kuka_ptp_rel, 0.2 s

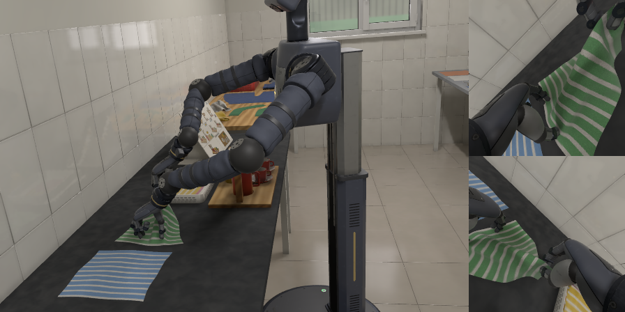R joints 75 18 -107 92 34 -73 101, 557 -33 107, 0 0 -100, 99 -16 0, 0, tips 18 44 122, 24 58 126, 10 57 126, -10 43 56, -22 42 51. L joints 55 33 -85 74 45 -35 33, 612 137 30, 0 -1 -100, -90 43 -1, 58, tips 15 -10 125, 24 -83 125, 6 -83 125, -10 -40 66, -21 -39 59. Torso joints 806. Base. Camera 469 1496 706, -11 -95 -31, -99 14 -8

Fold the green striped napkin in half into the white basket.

L: PTP_REL {A1 -0.51, A2 -0.91, A3 0.24, A4 -0.28, A5 -1.24, A6 -0.31, A7 0.92}
L: GRIP(61.7)
L: SET_thumb({thumb_x -0.1, thumb_y 1.7, thumb_z 0.0})
L: SET_index({index_x 0.0, index_y -1.8, index_z 0.0})
L: SET_middle({middle_x 0.0, middle_y -1.8, middle_z 0.0})
